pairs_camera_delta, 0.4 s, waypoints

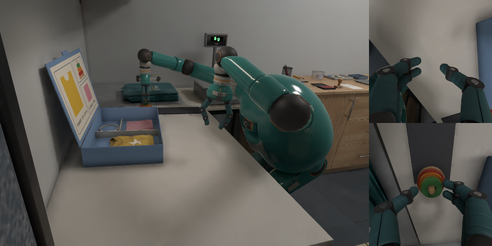R -215 -130 1299, -5 92 40, 19 40 -90, 46, tips 0 -32 145, 12 31 147, -12 31 147. L 110 -1 864, -12 92 37, -97 -19 16, 35, tips 0 27 145, 12 -26 146, -12 -26 146. Base. Camera 1243, 4 -91 -40

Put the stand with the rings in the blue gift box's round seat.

R: position x=+0 y=-10 z=-4 rotation rx=-0.2 ry=+0.2 rz=-0.5 grip=+1 thumb thumb_x=+0 thumb_y=+0 thumb_z=+0 index index_x=+0 index_y=+0 index_z=+0 middle middle_x=+0 middle_y=+0 middle_z=+0 | L: grip=+1 thumb thumb_x=+0 thumb_y=+1 thumb_z=+0 index index_x=+0 index_y=+0 index_z=+0 middle middle_x=+0 middle_y=+0 middle_z=+0 | base forward=+0 left=+0 turn_left=+0.0
